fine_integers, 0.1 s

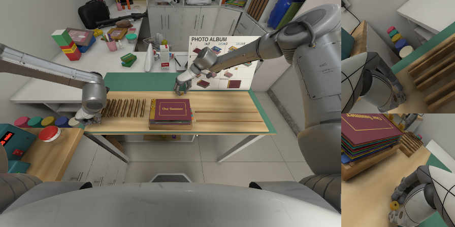R 645 -74 26, 0 0 -100, -20 98 0, 22, tips 15 31 134, 26 69 135, 7 70 135, -11 44 71. L 431 385 24, 0 0 -100, 0 -100 0, 0, tips 17 -41 133, 18 -62 134, 7 -47 79, -11 -44 69. Base. Head 0 55. Camera 127 0 537, 57 0 -82, 0 -100 0
64465,-7440,2589,-3111,31246,-1,2218,1539,3136,13425,2595,6937,13550,690,7011,13500,-1052,4359,7104,43101,38545,2382,-31414,5,-72,0,1709,-4107,13303,1772,-6188,13405,672,-4714,7908,-1071,-4374,6949,0,0,0,-5,9586

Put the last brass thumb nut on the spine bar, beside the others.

64493,-7411,2596,-3114,31244,-1,2217,1548,3071,13404,2514,6959,13486,721,7028,13529,-1055,4338,7066,43091,38568,1895,-31425,14,10,312,1666,-3656,13414,1700,-6562,13521,670,-4706,7909,-1069,-4373,6923,-12,4,3,-9,9576
